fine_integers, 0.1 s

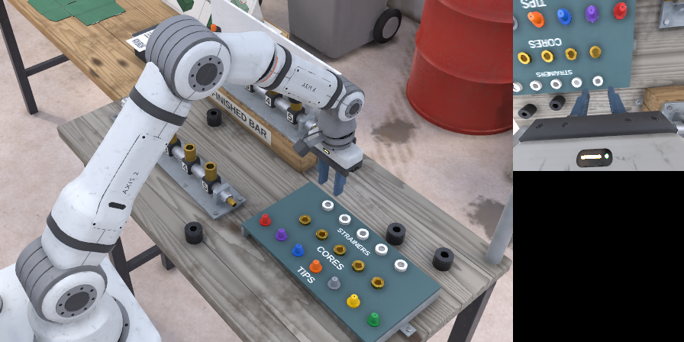R 627 1 108, -1 0 -100, -7 100 0, 34. Base. Camera -29 -668 1048, 41 59 -70, 82 -58 -1
62674,145,10817,1150,-31321,6,3421,0,0,0

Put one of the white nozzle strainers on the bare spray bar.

62494,41,7588,1146,-31333,5,3421,17,0,0
